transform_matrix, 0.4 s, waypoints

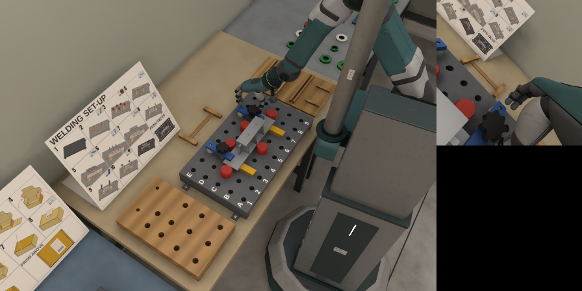R 78 477 932, 0 0 -100, 7 100 0, 59, tips 7 10 124, 23 84 125, 6 84 125. Base. Camera -894 150 2050, 54 25 -80, 42 -91 0
matrix: -0.998 0.068 0.001 0.078 0.068 0.998 0.004 0.477 0.000 0.004 -1.000 0.932; gripper: 0.059; thumb: 0.007 0.010 0.124; index: 0.023 0.084 0.125; middle: 0.006 0.084 0.125
base: 0.000 0.000 0.000

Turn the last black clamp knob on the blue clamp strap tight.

matrix: -0.999 0.048 -0.001 0.066 0.048 0.999 0.004 0.472 0.001 0.004 -1.000 0.932; gripper: 0.065; thumb: 0.015 0.006 0.124
